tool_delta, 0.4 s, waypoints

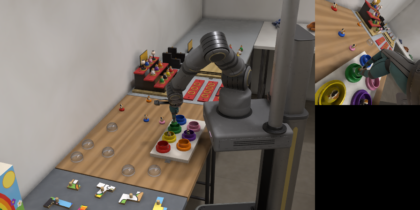R 49 847 1483, 0 100 0, 14 0 99, 3, tips 13 29 105, 13 51 106, 6 37 59. Base. Camera 936, -2 46 89, 100 3 0

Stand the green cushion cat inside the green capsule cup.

R501504504500500502497t500504499i500496499m500500500 B500500500
